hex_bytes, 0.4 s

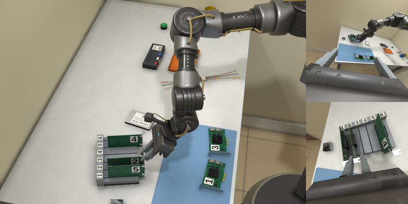R -16 1103 856, -60 79 -10, -7 7 99, 20. L 414 860 602, -83 35 44, 43 -13 90, 110. Camera 1178, 1 71 71, 100 -1 0

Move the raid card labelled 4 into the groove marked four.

8037FA7C4800800800B4B800800800800800800000
